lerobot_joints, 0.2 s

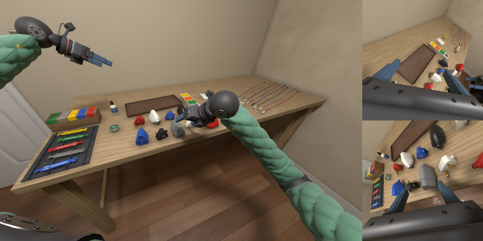R joints 53 18 -46 134 -126 93 62, 570 111 109, 36 63 -68, 50 -75 -43, 75. L joints 11 83 22 115 -78 66 7, 659 539 309, 71 -42 -57, -41 -90 16, 110. Torso joints 456. Camera 143 27 431, 78 20 -59, 25 -97 0
{"right_j1.pos": 52.8, "right_j2.pos": 18.4, "right_j3.pos": -46.0, "right_j4.pos": 134.4, "right_j5.pos": -126.4, "right_j6.pos": 93.4, "right_j7.pos": 62.2, "right_grip.pos": 68, "left_j1.pos": 10.6, "left_j2.pos": 83.3, "left_j3.pos": 21.8, "left_j4.pos": 115.3, "left_j5.pos": -78.3, "left_j6.pos": 66.4, "left_j7.pos": 7.2, "left_grip.pos": 100, "t1.pos": 455.9}

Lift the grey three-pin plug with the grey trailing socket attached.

{"right_j1.pos": 52.0, "right_j2.pos": 18.7, "right_j3.pos": -46.7, "right_j4.pos": 134.3, "right_j5.pos": -127.3, "right_j6.pos": 92.7, "right_j7.pos": 61.8, "right_grip.pos": 65, "left_j1.pos": 10.7, "left_j2.pos": 83.4, "left_j3.pos": 21.8, "left_j4.pos": 115.3, "left_j5.pos": -78.3, "left_j6.pos": 66.4, "left_j7.pos": 7.2, "left_grip.pos": 100, "t1.pos": 455.8}
